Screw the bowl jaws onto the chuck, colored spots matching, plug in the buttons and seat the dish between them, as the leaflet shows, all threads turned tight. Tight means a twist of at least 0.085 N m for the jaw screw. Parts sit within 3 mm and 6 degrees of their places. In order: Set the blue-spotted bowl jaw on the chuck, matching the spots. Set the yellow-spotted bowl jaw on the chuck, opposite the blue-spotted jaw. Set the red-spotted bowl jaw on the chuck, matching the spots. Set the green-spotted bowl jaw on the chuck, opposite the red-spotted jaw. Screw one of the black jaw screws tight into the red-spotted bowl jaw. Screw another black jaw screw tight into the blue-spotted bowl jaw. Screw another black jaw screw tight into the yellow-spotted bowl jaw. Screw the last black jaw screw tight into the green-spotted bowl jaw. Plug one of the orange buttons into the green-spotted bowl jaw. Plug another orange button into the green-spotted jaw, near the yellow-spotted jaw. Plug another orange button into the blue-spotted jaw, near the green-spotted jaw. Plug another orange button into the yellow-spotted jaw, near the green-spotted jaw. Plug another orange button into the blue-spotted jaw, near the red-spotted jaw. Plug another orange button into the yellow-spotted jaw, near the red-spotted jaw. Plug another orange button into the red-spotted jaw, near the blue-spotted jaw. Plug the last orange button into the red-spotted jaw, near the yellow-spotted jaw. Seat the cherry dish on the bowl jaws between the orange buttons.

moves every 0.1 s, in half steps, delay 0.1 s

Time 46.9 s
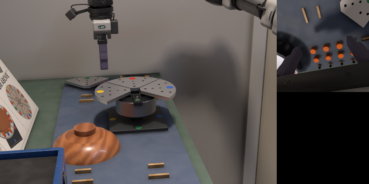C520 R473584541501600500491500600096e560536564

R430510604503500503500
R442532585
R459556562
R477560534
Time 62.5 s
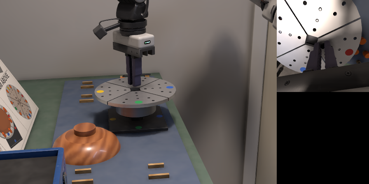C520 R497586499500600500449500586009e562523561

R499500501500620500500e497506500
R499500501500620500500
R499500501500620500500e500500500
R499498501501620499500e500500500
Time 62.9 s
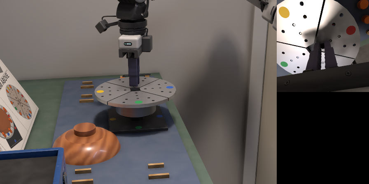C520 R497586499500600500530500595009e562524561

R497498503501620499500e501492499
R499498501500620500500e500500500
R499498501500620500500
R497498503500616500500e506478495
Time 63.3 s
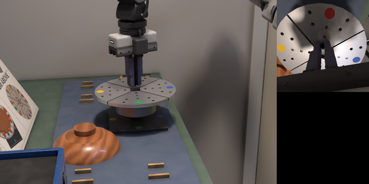C520 R497586499500600500592500540009e562524561

R498498504500598500500
R498498504500570500510
R500498503501516499506
R500498503501464499500
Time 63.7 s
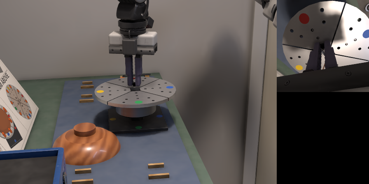C520 R497586499500600499596500473009e563520560

R499498501501418501500
R500500500501390501500e492540512
R500500500500378500500
R500502500500378500500
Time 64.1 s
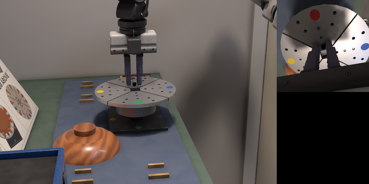C520 R496586499500600500598500519015e562524561

R500500500500378500500
R501502499501378501500
R501500499500378500500
R500500500500378500500
